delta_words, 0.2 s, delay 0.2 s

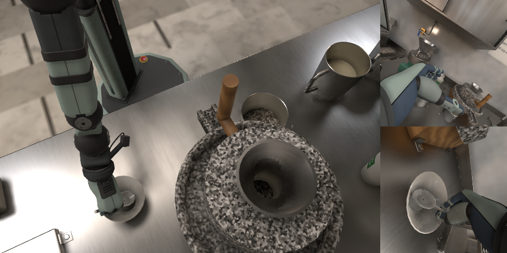R -204 717 121, -34 92 -18, 53 3 -84, 0, tips 13 35 103, 14 47 106, 5 38 53, -8 27 53. L 280 351 737, -48 12 -87, -88 0 48, 81, tips 13 10 103, 18 -89 104, 3 -89 105, -11 -90 102. Camera 768, -1 91 42, 100 1 0

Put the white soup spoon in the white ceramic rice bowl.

R right 0 open 9t500488501i499507499m500498505r500504501 L right 0 tipaway 0
